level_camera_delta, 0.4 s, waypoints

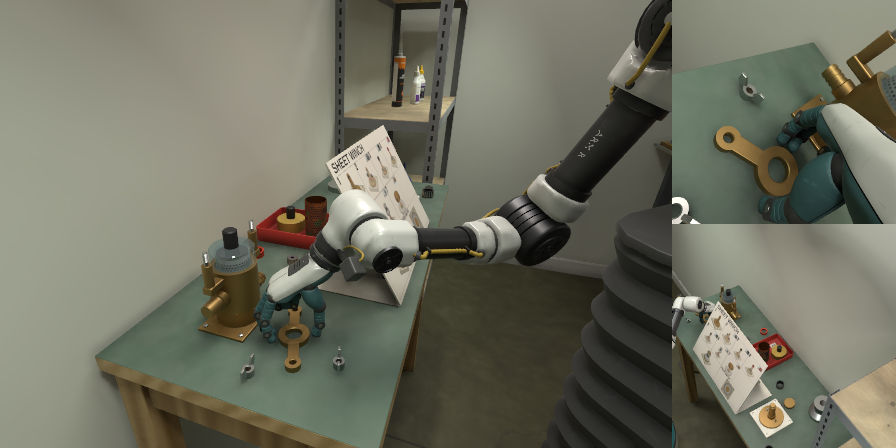R -69 419 488, 0 100 0, -100 0 -8, 58, tips 15 10 124, 24 83 125, 6 83 125, -10 40 66, -22 40 59. Base. Camera 434, 0 41 91, 100 -1 0

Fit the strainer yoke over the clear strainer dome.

R500501500500500500491t500509500i500495500m500496500r500500499l500500500 B500500500
